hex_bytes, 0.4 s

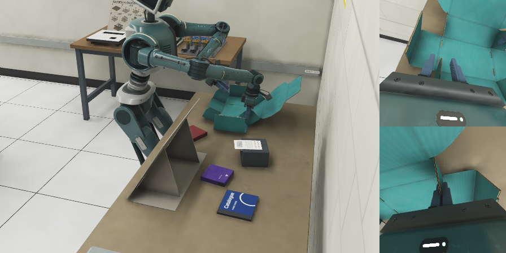R 295 898 1839, -10 99 3, -26 0 -97, 2. L 209 862 2108, 77 60 -21, -26 0 -97, 38. Base. Camera 1757, 1 46 89, 100 -1 0

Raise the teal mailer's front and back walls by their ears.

8047FB803800800800FFF6B17C184A7FC8677F2FFF800800800
